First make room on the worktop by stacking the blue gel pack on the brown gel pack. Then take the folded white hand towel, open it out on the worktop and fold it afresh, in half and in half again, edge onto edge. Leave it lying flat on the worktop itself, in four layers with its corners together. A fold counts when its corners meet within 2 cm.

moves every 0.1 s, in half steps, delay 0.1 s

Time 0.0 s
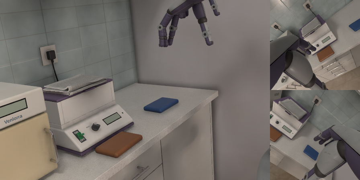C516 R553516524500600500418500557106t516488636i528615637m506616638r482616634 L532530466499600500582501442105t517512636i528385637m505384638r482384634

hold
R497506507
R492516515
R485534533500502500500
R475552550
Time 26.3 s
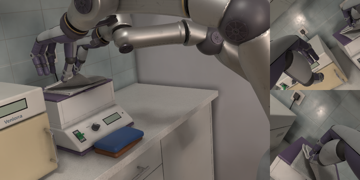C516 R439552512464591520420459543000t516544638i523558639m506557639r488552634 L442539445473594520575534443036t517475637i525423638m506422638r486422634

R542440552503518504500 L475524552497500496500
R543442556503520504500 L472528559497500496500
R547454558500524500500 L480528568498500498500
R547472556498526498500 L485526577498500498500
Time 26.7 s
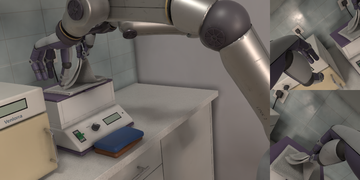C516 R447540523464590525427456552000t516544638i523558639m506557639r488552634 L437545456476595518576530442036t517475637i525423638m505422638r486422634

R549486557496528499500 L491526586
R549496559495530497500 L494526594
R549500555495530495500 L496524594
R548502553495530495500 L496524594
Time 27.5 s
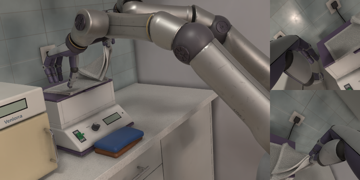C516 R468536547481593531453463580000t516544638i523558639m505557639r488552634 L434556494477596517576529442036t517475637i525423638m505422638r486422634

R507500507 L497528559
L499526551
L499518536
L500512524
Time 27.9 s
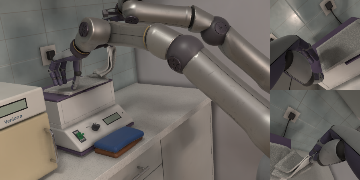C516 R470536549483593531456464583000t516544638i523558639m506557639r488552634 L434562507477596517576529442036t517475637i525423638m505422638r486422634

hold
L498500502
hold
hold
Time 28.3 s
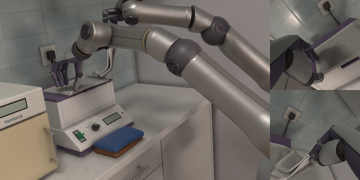C516 R470536549483593531456464583000t516544638i523558639m506557639r488552634 L434563510476596518576529442036t517475637i525423638m505422638r486422634

hold
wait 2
L500512500
L500522500
L498526500
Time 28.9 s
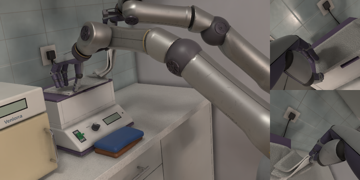C516 R470537549483593531456464583000t516544638i523558639m505557639r488552634 L434565510477596517576529442036t517475637i525423638m505422638r486422634

L498524502
L500516502
hold
hold
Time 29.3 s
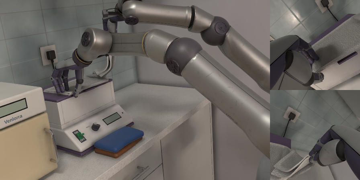C516 R470536549483593531456464583000t516544638i523558639m505557639r488552634 L434569511476596518576529442036t517475637i525423638m505422637r486422634

hold
Lt500494500i500505500m500504500r500505500
hold
Lt500494500i500505500m500504500r500506500
Lt500495500i500505500m500504500r500506500
Lt500495500i500505500m500504500r500505500
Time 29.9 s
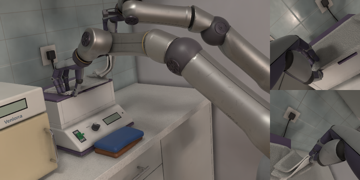C516 R470536549483593531456464583000t516544638i523558639m505557639r488552634 L434569511476596518576529442026t517469637i524427638m505426638r486427634

Lt500495500i499506500m500504501r500506500
Lt500495500i499506500m500504501r500505500
Lt499494500i499506500m500505500r500506500
Lt499494499i499507499m500506499r500506500
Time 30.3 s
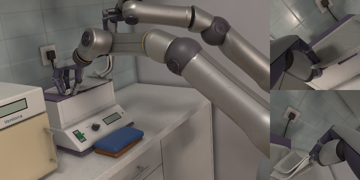C516 R470536549483593531456464583000t516544638i523558639m505557639r488552634 L434569511476596518576530442016t517464637i524432639m506430638r487434634

Lt500494499i499508499m500506499r500506500
Lt500494500i499508499m500506500r500506500
Li500502499m500505500r500506500
Lt500499500m500506500r501506500
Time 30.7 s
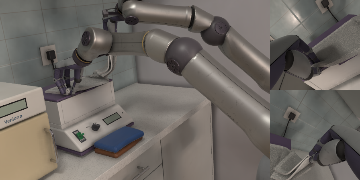C516 R470536549483593531456464583000t516544638i523558639m505557639r488552634 L434569511476595518576530442007t516460638i523437639m505436638r488442634

Lt501499499m500507499
Lt502485495i499511497m500505497r500499500
Lt503473490i499517495m500508495
Lt504465485i498521492m500510494
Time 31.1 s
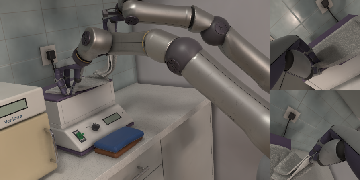C516 R470536549483593531456464583000t516544638i523558639m506557639r488552634 L434568511476595518576530442005t516460638i523437638m506438639r488447634

hold
R505500503500504500500 L502502498
R511500508500508500500 L504494497
R523500517500516500500 L505476495
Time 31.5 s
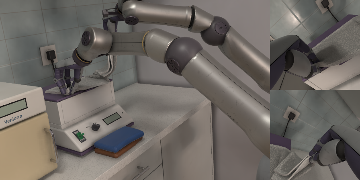C516 R470536550483593531457464583000t516544638i523558639m505557639r488552634 L434568511476595518576530442002t516457637i523438639m505438638r488445634

R536498527500526498500 L509456495
R549500533498530498500 L517446491
R558500538493530497500 L527442490500502498500
R573498542490526498500 L543442492498506498500
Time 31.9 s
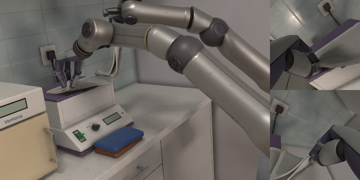C516 R478537555489594533471465589000t516544638i523558639m506558639r488552634 L436561509477596518576529442002t516457637i523438639m505438638r488445634

R579504541485518496500 L555448492498508498500
R592500545483516496500 L570450492498510498500
R589502543481514497500 L572452491498510498500
R591502543481512497500 L572452493500510498500
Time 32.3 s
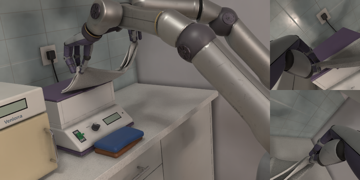C516 R495537564496597525485475596000t515544638i523558639m505557639r488552634 L447549507478596518573528438002t516457637i523438639m505438638r488445634

R590502545481512497500 L572452491499510496500
R572502536484510498500 L558462493497508496500
R552500525488508498500 L542474496498506498500
R528500514 L522488497
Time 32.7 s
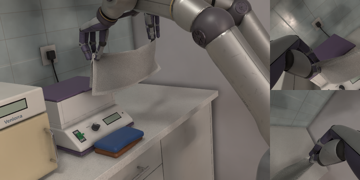C516 R514537572498599512493488599000t515544638i523558639m505557639r488552634 L462539506481596518569526433002t516457637i523438639m505438638r488445634

L508496499
R502500502 L502498500
hold
hold
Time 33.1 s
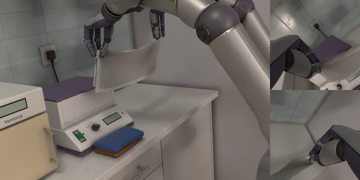C516 R517537574500600509495491599000t515544638i523558639m505557639r488552634 L465537505482597518568526432002t517457637i523438639m506438638r488445634

hold
hold
hold
hold
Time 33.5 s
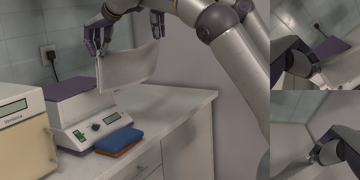C516 R517537574500600509495491599000t515544638i523558639m506557639r488552634 L465537505482597518568526432002t517457637i523438639m506438638r488445634

hold
hold
hold
hold
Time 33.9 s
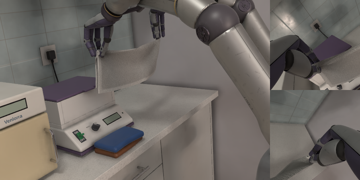C516 R517537574500600510495490599000t515544638i523558639m505557639r488552634 L465537505482597518568526432002t517457637i523438639m506438638r488445634

hold
hold
hold
hold
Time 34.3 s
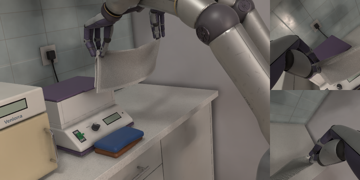C516 R517537574500600510495490599000t515544638i523558639m505557639r488552634 L465537505482597518568526432002t517457637i523438639m506438638r488445634

hold
hold
hold
hold
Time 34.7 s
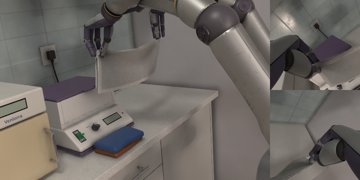C516 R517537574500600510495490599000t515544638i523558639m505557639r488552634 L465537505482597518568526432002t517457637i523438639m506438638r488445634

hold
hold
hold
hold
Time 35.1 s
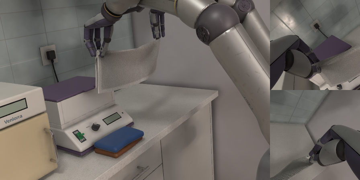C516 R517537574500600510495490599000t515544638i523558639m506557639r488552634 L465537505482597518568526432002t517457637i523438639m506438638r488445634

hold
hold
hold
hold
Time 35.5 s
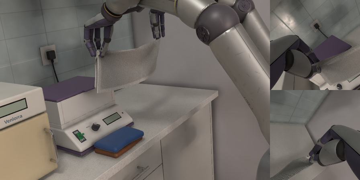C516 R517537574500600510495490599000t515544638i523558639m505557639r488552634 L465537505482597518568526432002t517457637i523438639m506438638r488445634

hold
hold
hold
hold
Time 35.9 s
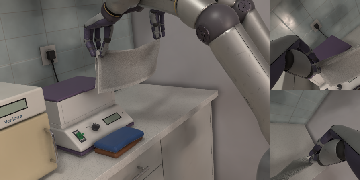C516 R517537574500600510495490599000t515544638i523558639m505557639r488552634 L465537505482597518568526432002t517457637i523438639m506438638r488445634

hold
hold
hold
hold
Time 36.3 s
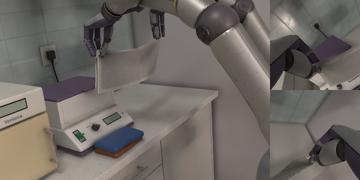C516 R517537574500600510495490599000t515544638i523558639m506557639r488552634 L465537505482597518568526432002t517457637i523438639m505438638r488445634

R511506508498500500500 L512504510500502498500
R527512520 L527512520
R552520539 L550522537498504498500
R568528551 L566528549498506498500
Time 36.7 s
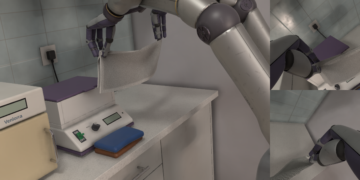C516 R520538576500600509495491600000t515544638i523558639m505557639r488552634 L468539508483597518568525431002t517457637i523438639m506438638r488445634

R578532559498500500500 L576532560495508497500
R580534559 L580534559495506497500
R582534561498500500500 L580534561497506496500
R582532559498500500500 L578532559497506496500
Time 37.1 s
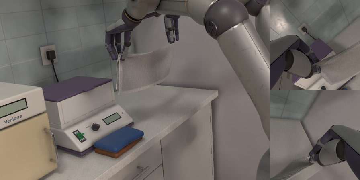C516 R536545588500600508495492600000t515544638i523558639m506557639r488552634 L484545519485598516565522427002t517457637i523438639m505438638r488445634

R582534561498500500500 L580534561495508497500
R577534557498502500500 L577534557497508496500
R578540549498502500500 L578540547497506496500
R574546534498500498500 L573546530495504497500
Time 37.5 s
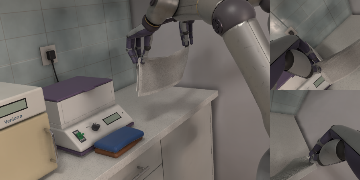C516 R554553601499600506496494600000t515544638i523558639m506557639r488552634 L501553532488598515562519423002t517457637i523438639m506438638r488445634

R566556510496500499500 L570558508495502495500
R564566493496500499500 L567572490495502495500
R558568483496500501500 L562574479495500497500
R549570487496500501500 L554574482495500497500
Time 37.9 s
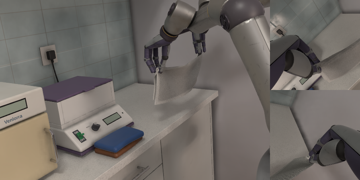C516 R569565605500600503495497600000t515544638i523558639m506557639r488552634 L517565535491599511560514422002t517457637i523439639m506438638r488445634

R520568501496500499500 L526572496495498495500
R490566518 L494568515
R459566536 L463566534498498498500
R440562547 L444560545500496500500
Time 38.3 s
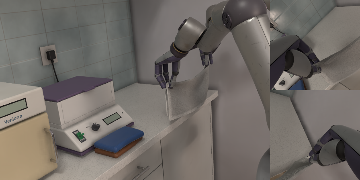C516 R574580605500600500495500600000t515544638i523558639m506557639r488552634 L523581534494599508561511422002t517457637i523439639m506438638r488445634

R429562553 L433560550502496500500
R431560551 L434558548502496502500
R431562553 L431560551505494503500
R433562552 L435560550507492505500
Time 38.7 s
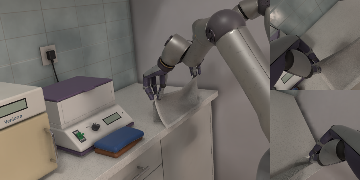C516 R560594615500600499495501600000t515544638i523558639m506557639r488552634 L510594544493599508564511424002t517457637i523439639m505438638r488445634

R438558548 L438556546507494507500
R446554542 L446550542507496505500
R457544535 L454542533
R466538527 L464536528502498502500
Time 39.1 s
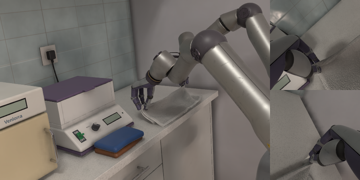C516 R547607625500600499496501600000t515544638i523558639m505557639r488552634 L497607554490599512566516427002t517457637i523439639m506438638r488445634

R469534523 L469530525
R473532520 L473526520500500502500
R480522515 L480520515r500501500
R487514510 L487512510
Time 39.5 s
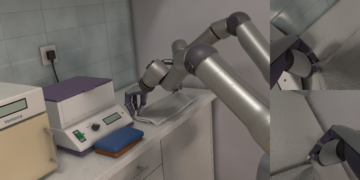C516 R540615631500600499496501600000t515544638i523558639m505557639r488552634 L490614560489599513567517428002t517457637i523439639m505438638r488445634

L493506505
L498502502
R500500500
hold
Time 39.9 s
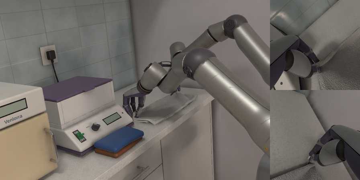C516 R538617632500600500496500600000t515544638i523558639m505557639r488552634 L488616561489599513567517428002t517457637i523439639m506438638r488446634

Rt505534484 Lr500499500
Rt504524489i499488494m500494495r500505500 Lt502478490i499513494m500505496r500496500
Rt502503497i500502498m500505498r499509500 Lt501496497i500500498m500497499r499489500
Rt501490499i501512500m500514500r498521502 Lt500509499i501492499m500492499r499484501
Rt501487499i501513500m500512499r499515500 Lt500512500i501491500m500492500r499489500
Rt501486500i501510500r499507499 Lt500512500i501492500m500494500r499494499
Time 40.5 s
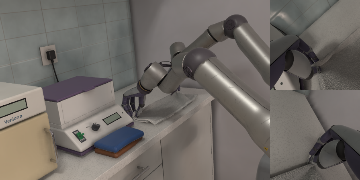C516 R538617632500600500496500600003t516543636i523562638m506563638r487563635 L488616561488599513567517428008t517459636i524435638m506434637r487435634

Rt500494500i500503500r500501499 Lt500506500i500497500m500498500
Lt500501500
R500498500t500501500 L500498500t500498500m500499500r500501500
R500488500 L500488500t500493499i500503499m500501500r500504500
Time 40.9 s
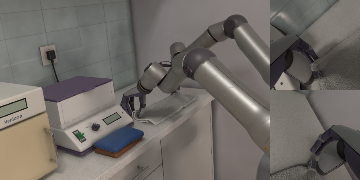C516 R538617632500600500496500600023t517531636i524571638m505571637r486571634 L488616561488599513567517428024t517469636i524428638m505429637r486429633

R500472500 L500472500t501488497i500506498m500503499
R500454498 L502456500t501485496i499508498m500504499
R502446498500498500500 L504446499t501490497
R505456493500490502500 L507456495t500496500i500502500r500501500
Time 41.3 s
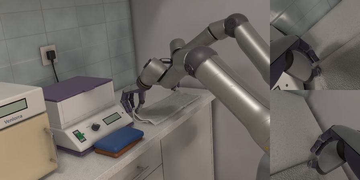C516 R538611632500600500496500600022t517532636i524571638m506571637r486571634 L488610561488598513567517428009t517458634i524434636m506431637r487433633

R510472488502480502500 L511472490500498500500t500501501r500502500
R516486484502472500500 L516488487t500503502i500499501
R517496481502466500500 L518496485498498498500t500504502m500500501r500502500
R519500477502464502500 L520502483498496498500t499504501r500502500
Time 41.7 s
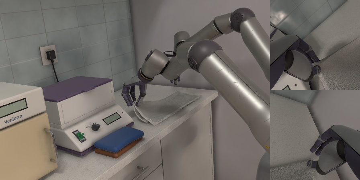C516 R540604630499600501482499598022t517532636i524571638m506571637r486571634 L491603559488598513567517428007t517457635i524434637m505432636r487434633

R519500477502466502500 L522502483m500501501r500502500
R519500479500466502500 L522502483500498500500t500502500r500502500
R517500479500464502500 L522502485500498498500
R519500479502464502500 L522502485t500502501
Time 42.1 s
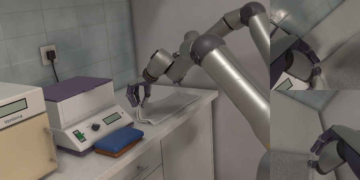C516 R544604625498600502457497590022t517532636i524571638m506571637r486571634 L495604556489599512569516429011t517461636i524434637m506433638r487437633

R519500477502464502500 L520502485498498500500i500499501
R519500477500464502500 L520502483498496500500
R519502479500466502500 L522502485t500505500i500496500m500496500r499491500
R519502479502466500500 L520500483500498498500t500505500
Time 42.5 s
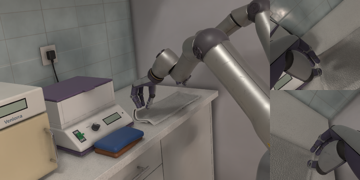C516 R548604620496600503435495575022t517532636i524571638m505571637r486571634 L500604552489599511570515431013t517463637i524433638m505433638r487437633

R517500479502466500500 L520502485500498498500
R515500478502464500500 L520502485i500499500
R517500477500464502500 L520500485498498500500
R517500477500464502500 L520502483498496500500
